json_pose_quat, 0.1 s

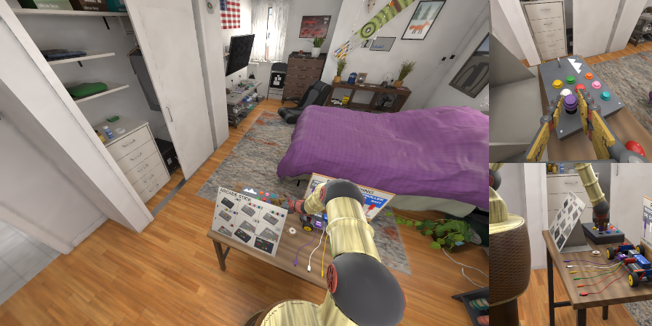R 707 13 106, 53 60 -60, 75 -66 0, 32. Base. Camera 64 190 1021, 76 0 -66, 0 -100 0
{"arm": {"position": [0.707, 0.013, 0.106], "rotation": [0.184, -0.815, -0.370, -0.407], "gripper": 0.032}, "base": [0.000, 0.000, 0.000]}

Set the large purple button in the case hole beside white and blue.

{"arm": {"position": [0.706, 0.012, 0.102], "gripper": 0.028}}
